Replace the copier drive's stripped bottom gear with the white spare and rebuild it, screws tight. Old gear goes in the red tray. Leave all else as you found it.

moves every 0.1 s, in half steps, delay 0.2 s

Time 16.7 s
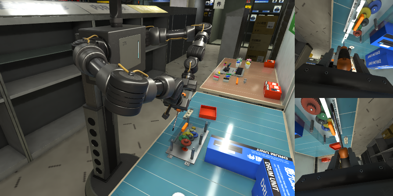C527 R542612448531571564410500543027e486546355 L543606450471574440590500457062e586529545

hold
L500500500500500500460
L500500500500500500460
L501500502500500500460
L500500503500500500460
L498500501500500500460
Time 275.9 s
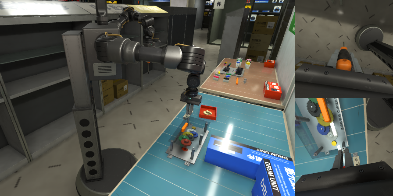C527 R563638477500600500414500551008e543542427 L503593631500600500447500415033e458508669

hold
hold
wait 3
R500502500499500496500
R500504500498500491500
R499510498499500486500
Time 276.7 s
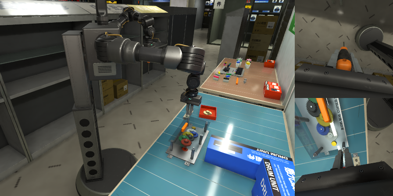C527 R563639477500600500414500551008e543543427 L503593631500600500447500415033e459508669

R502512499498500484500
R502514499499500488500
R500510500
R500510500500500497500
R500508500
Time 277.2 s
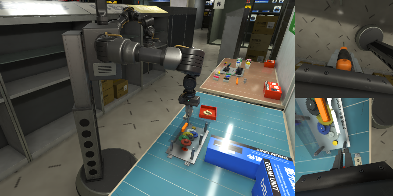C527 R563641477509600499414508551008e543544426 L503593631500600500447500415033e459508669

R500508500
hold
hold
hold
R499504498501500502516
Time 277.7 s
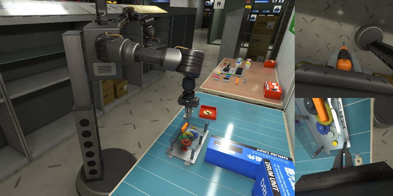C527 R563643477511599499415510551008e543546426 L503593631500600500447500415033e459508669

hold
hold
hold
hold
hold
